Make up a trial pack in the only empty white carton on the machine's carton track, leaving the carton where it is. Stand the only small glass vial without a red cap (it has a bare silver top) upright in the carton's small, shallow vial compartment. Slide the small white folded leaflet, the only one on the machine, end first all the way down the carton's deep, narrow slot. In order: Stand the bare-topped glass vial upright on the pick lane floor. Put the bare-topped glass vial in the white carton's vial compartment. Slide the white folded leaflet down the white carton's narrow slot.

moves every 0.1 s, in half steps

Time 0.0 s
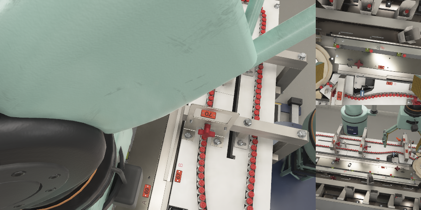C565 R482611263500600500522500598176e584480301

R500500500500500500460
R502502506500502500460
R502506516500504500460
R506514538500508500460
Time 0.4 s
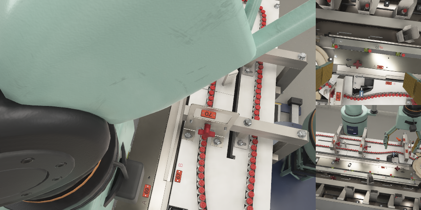C565 R482612265500600500524500597142e584480302

R508524560500514500460
R512532580500518500460
R515536589500520500460
R517540597500522500460
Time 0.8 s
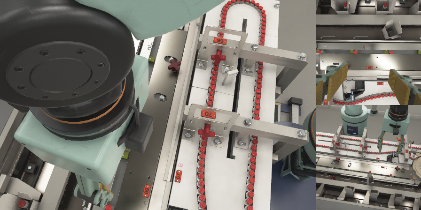C565 R485619282500600499537501593084e585478309

R515540600500522500460
R515540600502522499460
R515538600504522499467
R515538598504522499500
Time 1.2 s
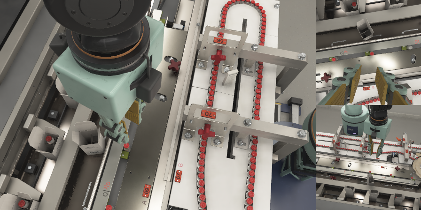C565 R488627302500600499551501586029e585477318

R515540598502522501500
R517540597502522501500
R517538599504522499500
R515542598504524499500
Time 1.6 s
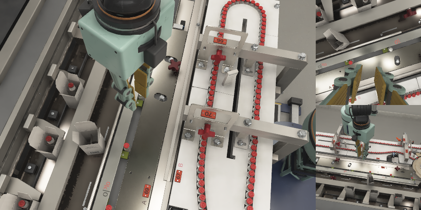C565 R492636323500600499565501576029e584477327

R514550594504524499500
R512564582504524501500
R510580566504526501500
R507588546504524499500
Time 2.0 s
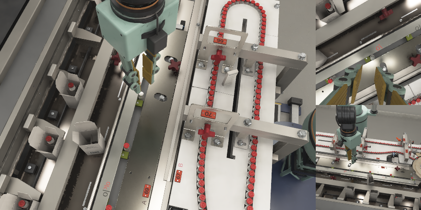C565 R494650338500600499578501563029e578481335

R504584528502522499500
R501568510502516501500
R502546501502510501500
R501524498502504501500
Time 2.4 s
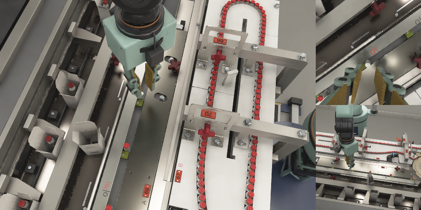C565 R495663341501600499584500555029e569487338

R500510500502502501500
hold
hold
R500502500500500500493
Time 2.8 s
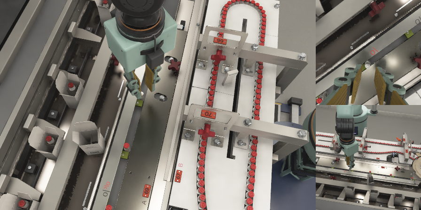C565 R494663341500600500584500554029e569487337

R498510499
R496520499
R496530499
R496532501
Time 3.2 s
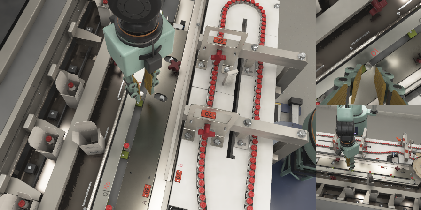C565 R494668341501600500584499554025e566489337

R498528501
R500522500501500502500
R500512500
hold
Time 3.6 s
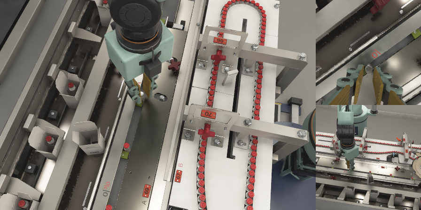C565 R494672341500600500584500554022e563492337

hold
R500500500500500500489
R500500500
hold
hold
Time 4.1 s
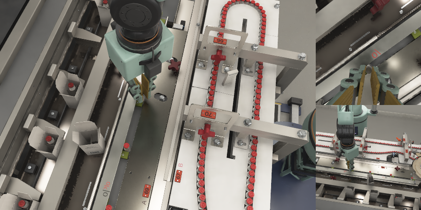C565 R494672341500600500584500554012e563492338

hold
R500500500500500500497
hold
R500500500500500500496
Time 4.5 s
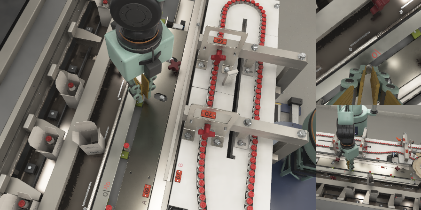C565 R494672341500600500584500554012e563492338

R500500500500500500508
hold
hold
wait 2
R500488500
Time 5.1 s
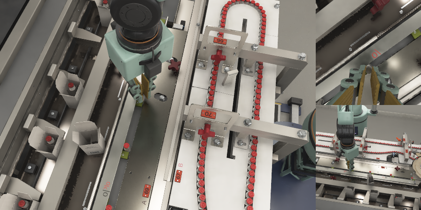C565 R494672341500600500584500554012e563492338

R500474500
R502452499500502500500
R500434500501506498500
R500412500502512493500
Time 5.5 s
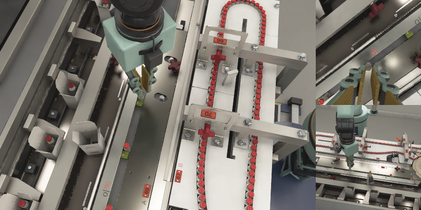C565 R494660341500600501585500552011e569487337

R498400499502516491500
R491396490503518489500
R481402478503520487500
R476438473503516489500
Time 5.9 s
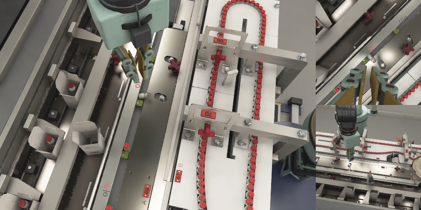C565 R491640338506600502591494540010e578481335

R485478483
R495502495501502498504
R500502500
hold
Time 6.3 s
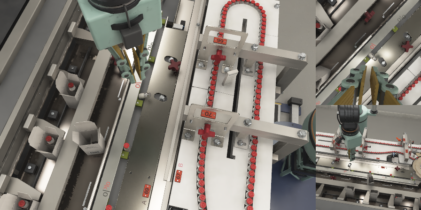C565 R490639337508600503592492538013e576481334

R500502500500500500520
R502510501501492502500
R507518504501482504500
R512528505500474506500
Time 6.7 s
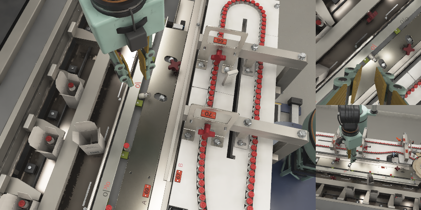C565 R491641337506600504589493546030e577481333

R512534507500468508500
R512536507501466510500
R512536507501466510500
R514534506501466510500
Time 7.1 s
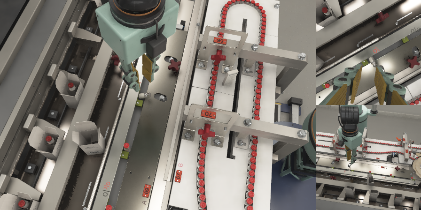C565 R494649339499600504575498566030e578481334

R512536507500466508500
R514536506500466508500
R513536509500466508500
R513536509501466510500
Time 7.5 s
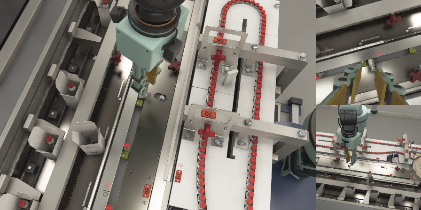C565 R496657340492600503556502583030e578481335

R512536507501466510500
R514536506500466508500
R514536506500466508500
R512532507498470509500
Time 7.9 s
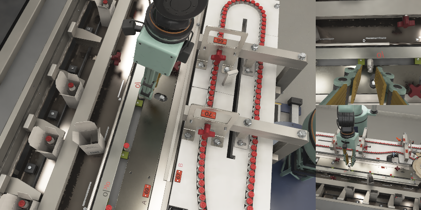C565 R499665342485599501534505594030e576482337

R510526506500476506500
R505514505499486504500
hold
R500500500500500500500
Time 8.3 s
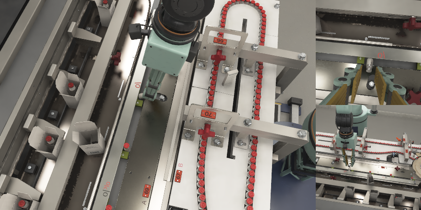C565 R500667342482598499525506597030e575482339

hold
hold
R502506499500500500493
R502516499
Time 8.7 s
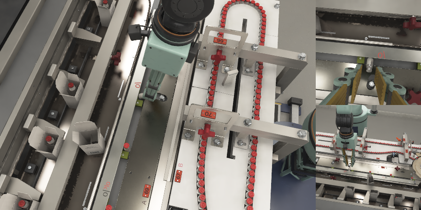C565 R500668342482598499525506597029e575483339

R501524498
R502524499
R504522499
R502518499
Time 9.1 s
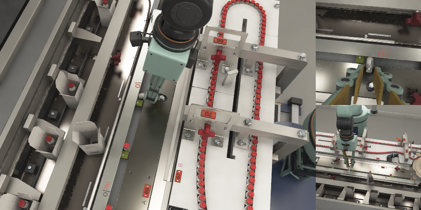C565 R501673342483598499525506597023e571485339

R500510500
hold
hold
R500500500501500502488
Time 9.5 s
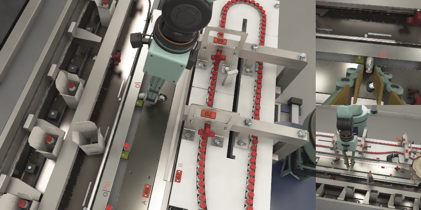C565 R501674342482598499525506597023e570486339

hold
R499500498500500500500
hold
hold
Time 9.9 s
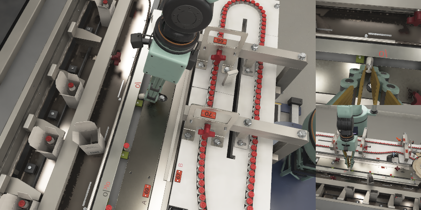C565 R501674342482598499526506597012e570486339

hold
R502490499499502496500
R504480499496504493500
R501476498491508484500
R498482499486512473500
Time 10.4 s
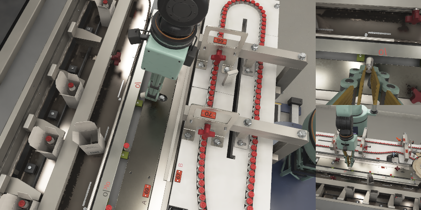C565 R501670342487599497529507596012e572485340

R491488498485514467500
R493490498484514465500
R493492496484514465500
R491496496482514466500
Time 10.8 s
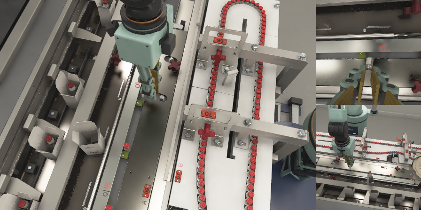C565 R500667341510599487540508591012e564491344

R493498498483516467500
R494500500483516467500
R493502498483516467500
R493506498482514466500
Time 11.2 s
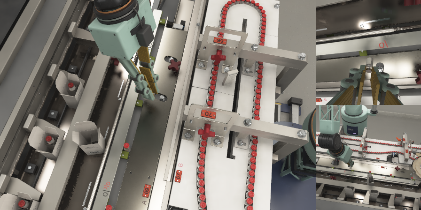C565 R498667340529592474552507585012e553502350

R494506500482514466500
R494508500482516466500
R495510497482516466500
R495512497483514467500
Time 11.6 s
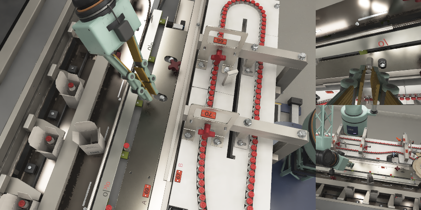C565 R497668340546580461562503579012e541517357

R498516499487512475500
R500516500491508484500
R502512499
hold
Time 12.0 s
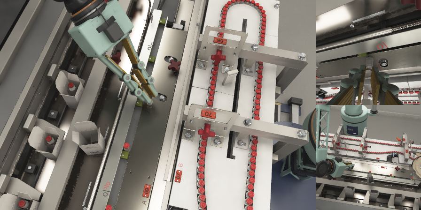C565 R496670340553571454566499575013e534528361

hold
hold
R500504500500500500513
hold
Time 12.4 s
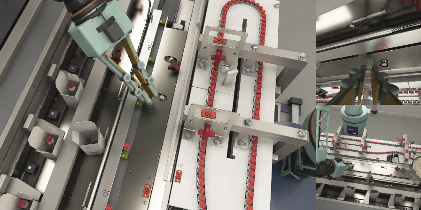C565 R496670340553571453566500575013e534528362

hold
R500500500
R500500500501502502500
R500498500508504508500
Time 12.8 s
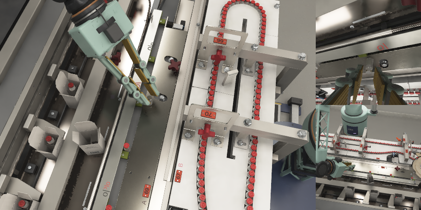C565 R496671340553571453566500575026e534528362

R504496499516506514500
R505494495522508521500
R503496497525510522500
R503494497527510523500
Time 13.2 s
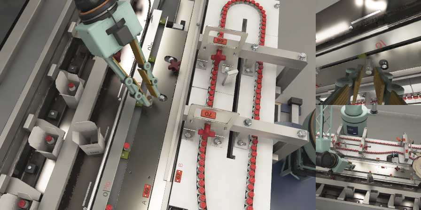C565 R497670339542582460571498571026e542516357

R503494497527508523500
R505494495527508523500
R503496495527510523500
R505498495527510522500
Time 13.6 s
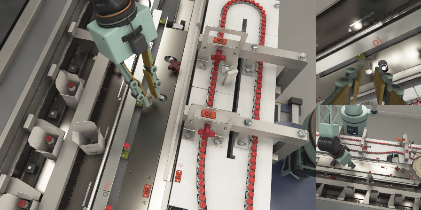C565 R498670339525593474576498565026e553502349

R505498495527510522500
R505498495527508522500
R505498495527508523500
R503498495525508522500
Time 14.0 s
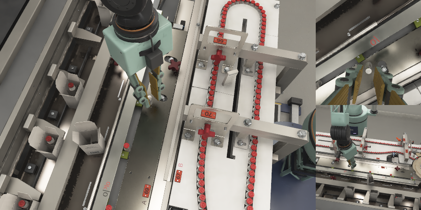C565 R499670338509599490581499559026e563492341

R503500495522508519500
R503498497513504511500
R501500498
hold
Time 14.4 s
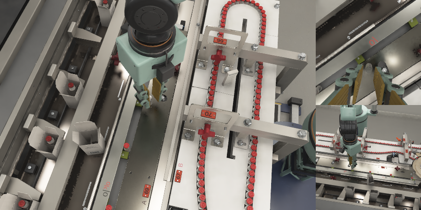C565 R500669337500600499583500556026e567488335

R498500501502500499500
R500500500
hold
R501500502500500500495
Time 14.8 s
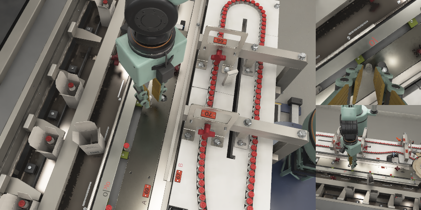C565 R500670337500600500583500556026e567488335

hold
R500502500500500500485
R500502500
hold
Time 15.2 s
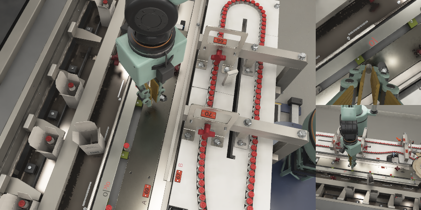C565 R500670337500600500583500556012e567488335

hold
hold
hold
R500490500
R500474500
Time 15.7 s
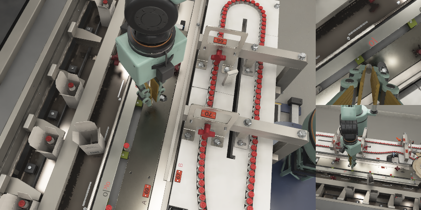C565 R500668337500600500583500556012e568488335

R500452500499504498500
R500434500501506496500
R498414501502512493500
R497400497504516491500
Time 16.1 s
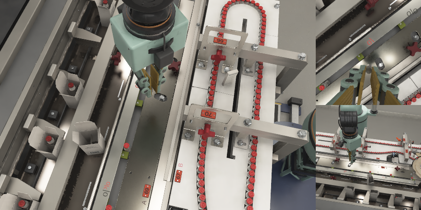C565 R499653337502600501586498551012e575482335

R484400488503520489500
R468412474504522484500
R443440454504524484500
R426468438504522484500
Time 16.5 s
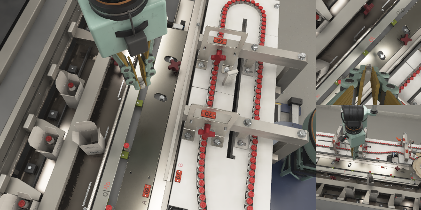C565 R491637330511599502593489536012e578481331

R417488432504520486500
R414496431503518489500
R415498428502518491500
R415498428502520491500
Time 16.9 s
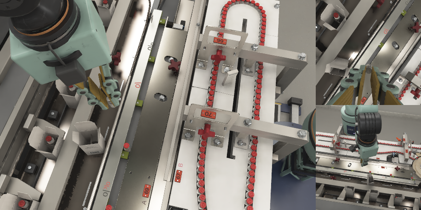C565 R474635316520598503595480523012e562493324

R416500430502520491500
R422506437502518493500
R444528455501512496500
R468552476499508498500
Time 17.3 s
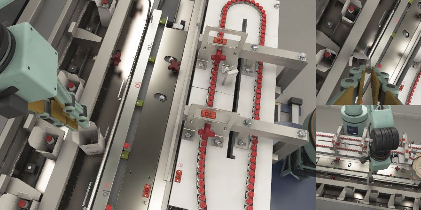C565 R460637305526596503596474512012e547508317

R489568497
R500568506
R504554507
R501536504
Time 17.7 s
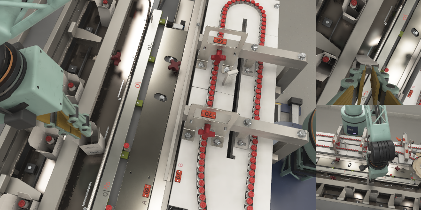C565 R460650306527596502596473511012e542514317

R501516502
hold
hold
hold
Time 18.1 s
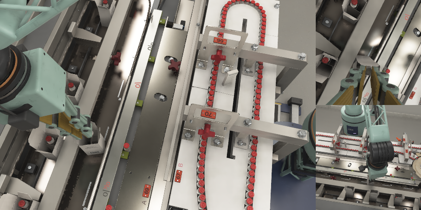C565 R460651306526597502596474511012e542514317

R502510499
R504522501
R506530500
R506530500
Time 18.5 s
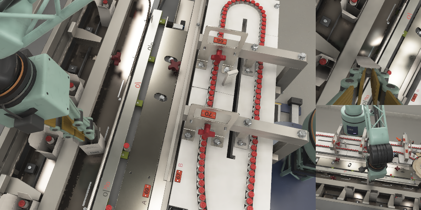C565 R461655306526597502596474511012e541515317

R506526500500498500500
R502522501
R500516500
R502514499
